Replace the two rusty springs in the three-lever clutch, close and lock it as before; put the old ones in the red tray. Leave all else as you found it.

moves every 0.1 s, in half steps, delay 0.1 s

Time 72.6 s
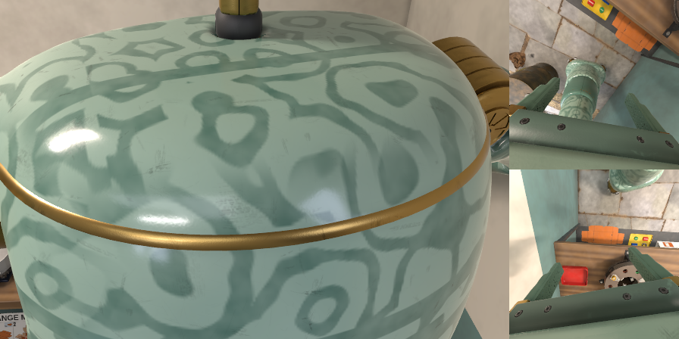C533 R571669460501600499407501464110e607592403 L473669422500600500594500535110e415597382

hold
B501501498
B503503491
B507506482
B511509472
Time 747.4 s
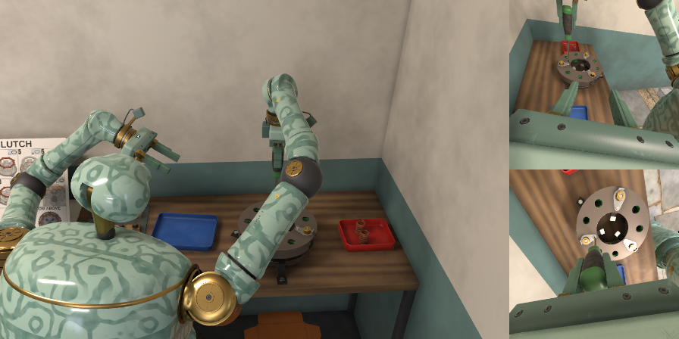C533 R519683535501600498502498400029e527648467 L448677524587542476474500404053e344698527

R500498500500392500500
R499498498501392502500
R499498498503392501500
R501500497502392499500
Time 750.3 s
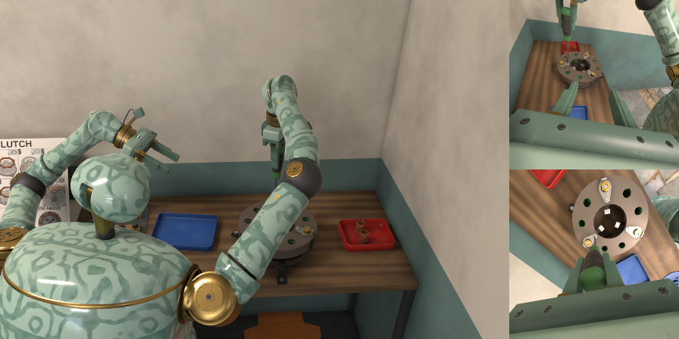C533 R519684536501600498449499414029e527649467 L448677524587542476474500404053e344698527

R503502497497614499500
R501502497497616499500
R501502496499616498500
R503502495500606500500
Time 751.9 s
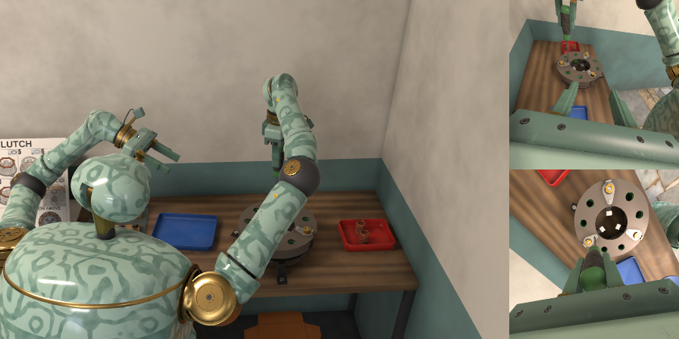C533 R520683536501600498473498404029e526648468 L448677524587542476474500404053e344698527

R497498497500392500500
R497498497501392502500
R497498497503392501500
R497498497502392499500
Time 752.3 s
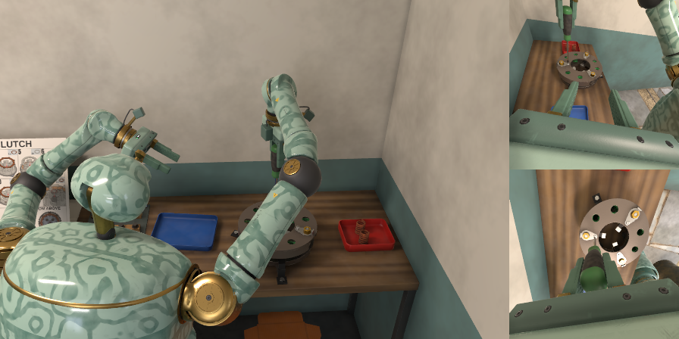C533 R519683536501600499549499413029e526647467 L448677524587542476474500404053e344698527

R498498494502392499500
R498500494500398500500
R499502496500434500500
R501502497
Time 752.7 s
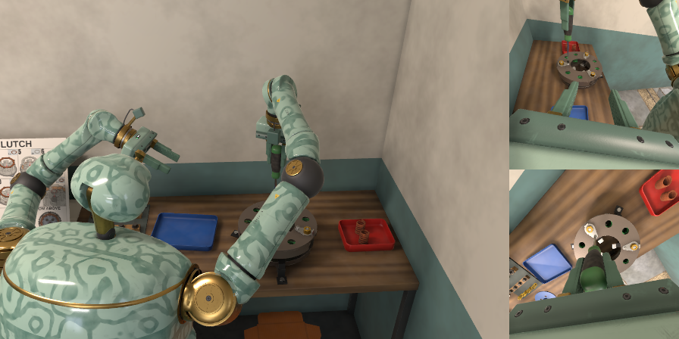C533 R518683535499600501597501478029e528646465 L448677524587542476474500404053e344698527

R504500499500496500500
R508502499
R510502499
R510502499
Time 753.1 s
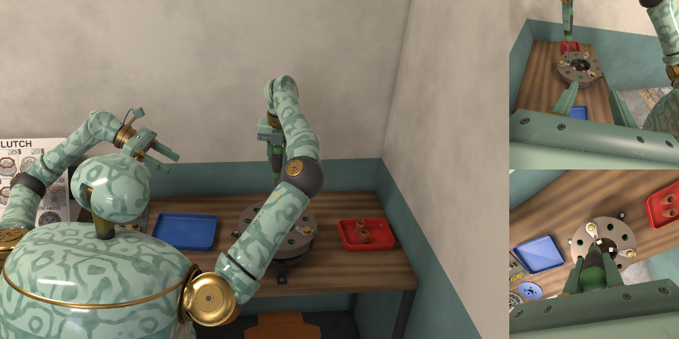C533 R519683535498600501598502482029e528646465 L448677524587542476474500404053e344698526

R504504499
R496506499
R494504500
hold
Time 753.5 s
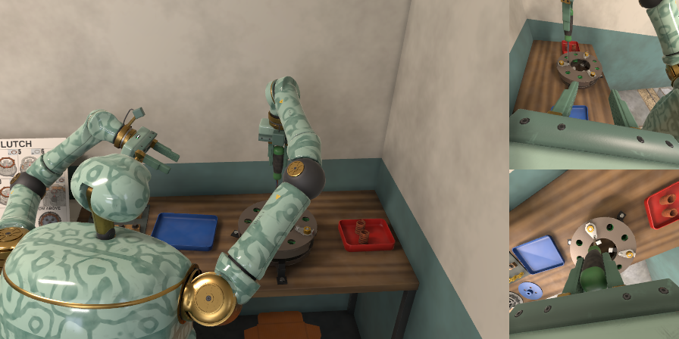C533 R519684535499600501598502482029e528647465 L448677524587542476474500404053e344698526

R499502498
hold
hold
R500502500500546500500
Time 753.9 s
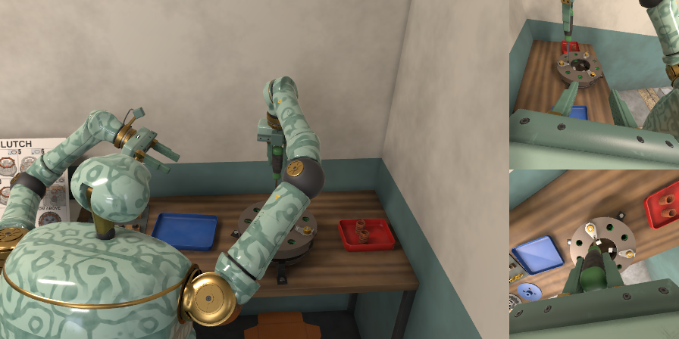C533 R519684535499600501598501482029e528646465 L448677524587542476474500404053e344698527

R500502500498590501500
R500502500498612501500
R500502500500614500500
R500502500500614500500
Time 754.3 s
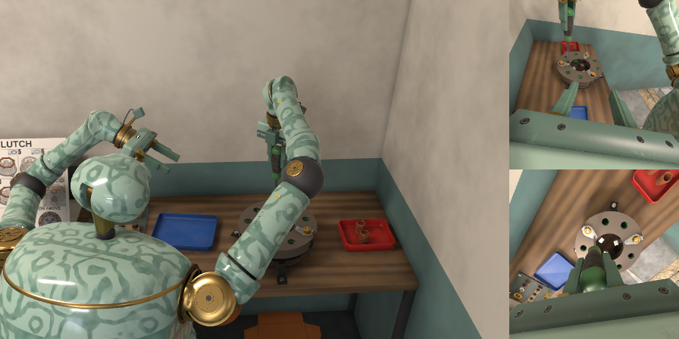C533 R519684535500600500571500429029e528647465 L448677524587542476474500404053e344698527

R502502499500614500500
R502502499498614501500
R502502499498614501500
R500502500500614500500
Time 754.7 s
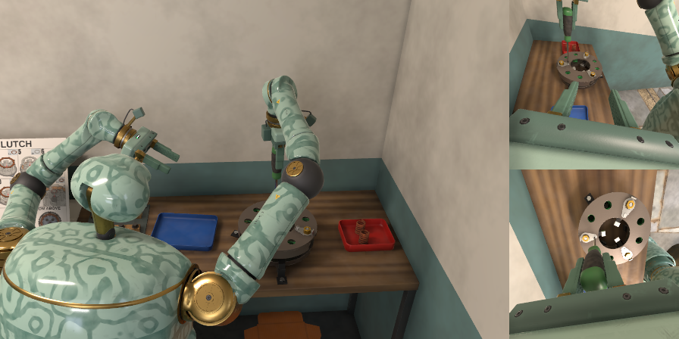C533 R519684535501600499508499400029e528648466 L448677524587542476474500404053e344698527

R499502498499614498500
R501502497500614500500
R502502499498614501500
R502502499498614501500
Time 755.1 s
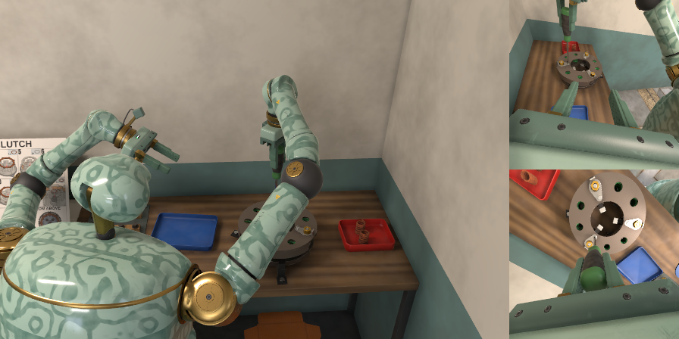C533 R519684535501600498433499426029e528649467 L448677524587542476474500404053e344698527

R499502498498614501500
R501502496500614500500
R501502496500604500500
R499496498
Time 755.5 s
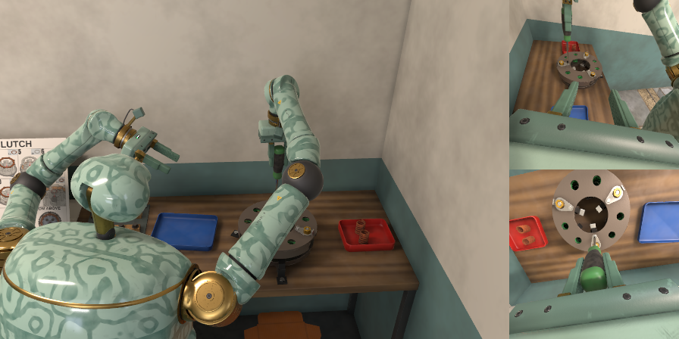C533 R520684535499600497400499507029e529651468 L448677524587542476474500404053e344698527

R500492500498500501500
R497490499500446500500
R495494497502412499500
R497498497502396499500
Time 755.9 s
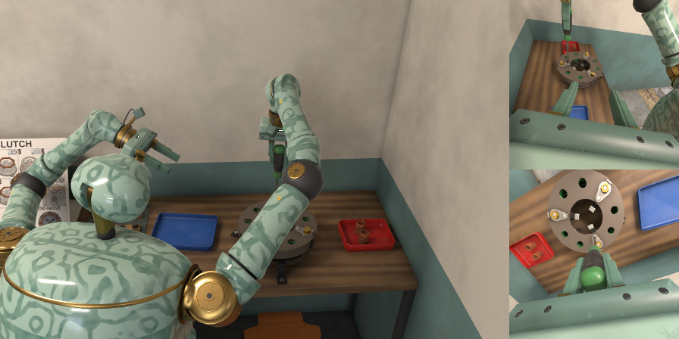C533 R520683535498600497400498505029e528650468 L448677525587542476474500404053e344698527

R499498498500392500500
R499498498500392500500
R499498498502392499500
R499498498502390499500
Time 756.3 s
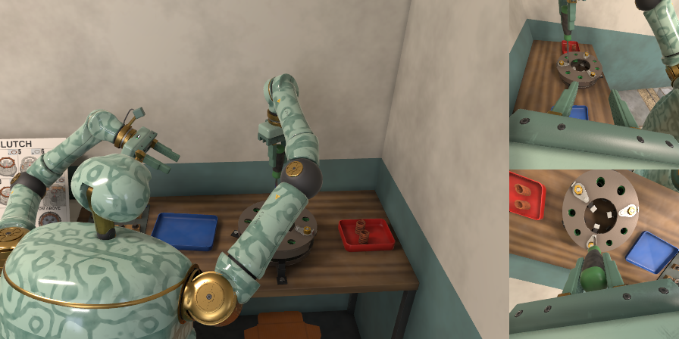C533 R519683535500600497424498435029e527648467 L448677524587542476474500404053e344698527

R501498497500390500500
R499498498500392500500
R500498500502392499500
R499498498502392499500
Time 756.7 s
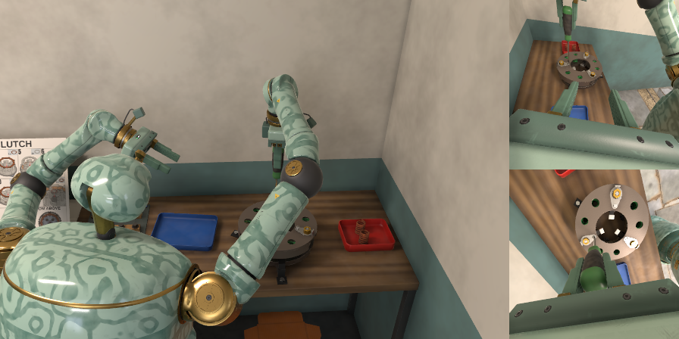C533 R519683535501600499503499400029e527647466 L448677524587542476474500404053e344698527

R501498497500392500500
R499498498500392500500
R500498500502392499500
R500500500502392499500
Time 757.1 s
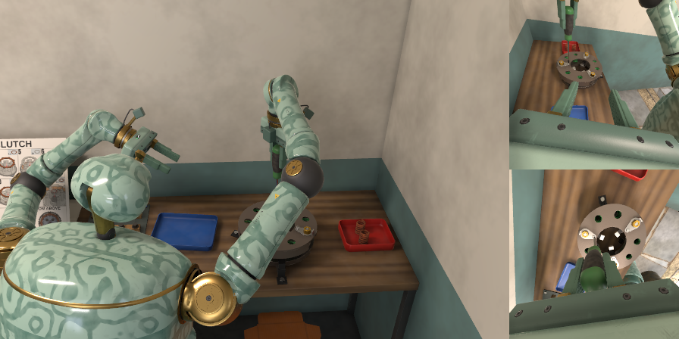C533 R519683535500600500566500425029e527646465 L448677524587542476474500404053e344698527

R501500497500398500500
R499500498500434500500
R497500499
R494500500
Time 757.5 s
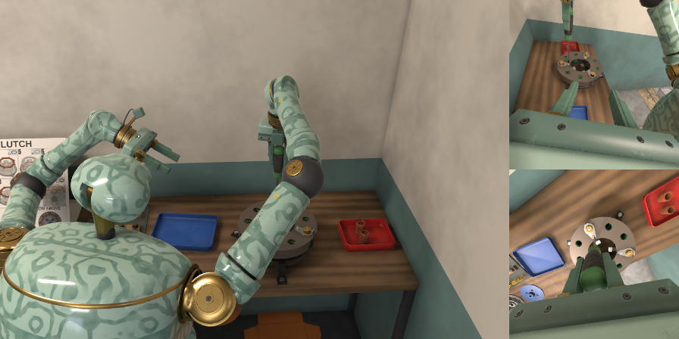C533 R520684535500600501598501481029e528646465 L448677524587542476474500404053e344698527

R491500499
R489502499
R491502499
R497502499
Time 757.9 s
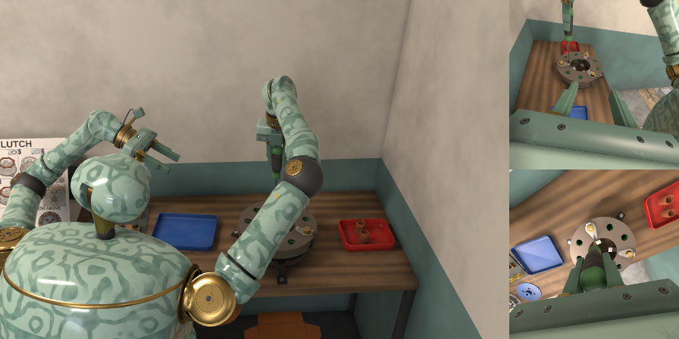C533 R519684535500600501598500483029e527646465 L448677524587542476474500404053e344698527

R504502499
R506502498
hold
hold
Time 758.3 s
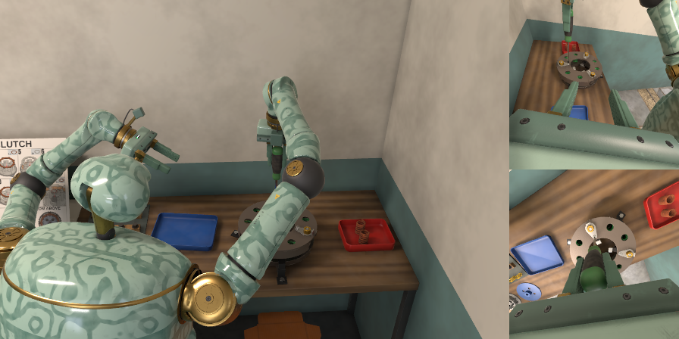C533 R519684535500600501598501483029e528646465 L448677524587542476474500404053e344698526

hold
R500502500500544500500
R501502502500590500500
R501502502500612500500
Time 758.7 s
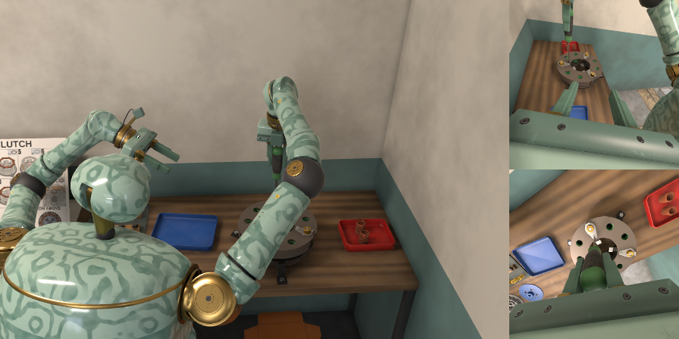C533 R519684535500600501596501472029e528646465 L448677524587542476474500404053e344698526

R501502502500614500500
R502502499500614500500
R502502499500614500500
R502502499500614500500
